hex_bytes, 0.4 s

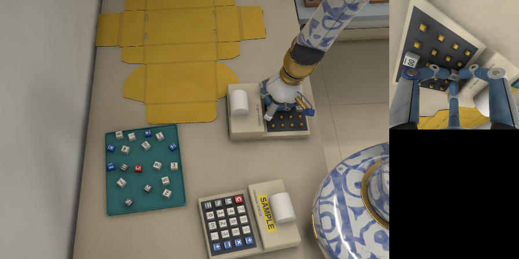R 167 938 566, -20 98 -1, -98 -20 -5, 21, tips 0 -18 132, 16 9 133, -16 9 133. Base. Camera 974, -4 88 48, 100 4 0

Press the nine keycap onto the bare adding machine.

80080F7B5800800800D708007F280680C809801800800800800800800
